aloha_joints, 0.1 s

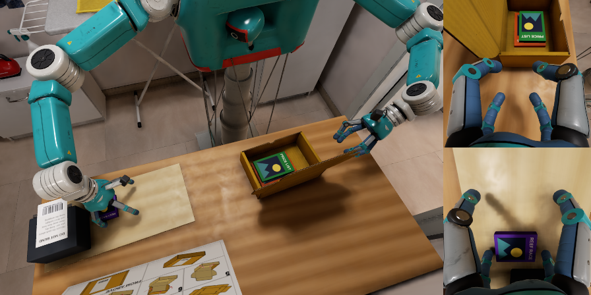R joints 35 75 -40 73 -87 80 -136, 445 -541 34, 1 18 -98, 73 -68 -12, 123, tips 0 -69 123, 68 0 123, 0 68 123, -68 0 123. L joints 53 54 -55 89 -67 55 -104, 503 150 101, 5 -76 -65, -68 -50 53, 59, tips 0 36 123, 36 0 123, 0 -36 123, -36 0 123. Torso joints 481. Base. Camera 723 -302 708, -47 14 -87, 30 95 -1
[0.925, 0.942, -0.958, 1.560, -1.163, 0.956, -1.819, 0.47, 0.000, 0.036, 0.123, 0.036, 0.000, 0.123, 0.000, -0.036, 0.123, -0.036, 0.000, 0.123, 0.618, 1.302, -0.698, 1.271, -1.519, 1.400, -2.373, 0.98, 0.000, -0.069, 0.123, 0.068, 0.000, 0.123, 0.000, 0.068, 0.123, -0.068, 0.000, 0.123, 0.481, 0.000, 0.000, 0.000]

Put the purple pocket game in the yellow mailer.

[0.925, 0.942, -0.958, 1.560, -1.163, 0.955, -1.819, 0.47, 0.000, 0.037, 0.123, 0.036, 0.000, 0.123, 0.000, -0.037, 0.123, -0.037, 0.000, 0.123, 0.614, 1.292, -0.703, 1.264, -1.526, 1.388, -2.376, 0.98, 0.000, -0.069, 0.124, 0.068, 0.000, 0.123, 0.000, 0.068, 0.123, -0.068, 0.000, 0.123, 0.481, 0.000, 0.000, 0.000]
